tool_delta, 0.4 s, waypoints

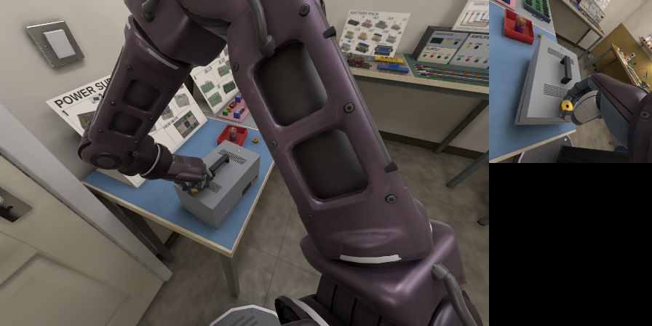R -117 353 265, -1 100 -1, 90 1 44, 16, tips 13 25 105, 20 54 105, 5 54 105, -8 35 47, -18 35 42. Base. Head -31 46. Camera 482, 0 72 70, 100 0 0

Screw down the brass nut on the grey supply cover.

R500500500500500451507t500495500i500505500m500504500r500500500l500500500 B500500500
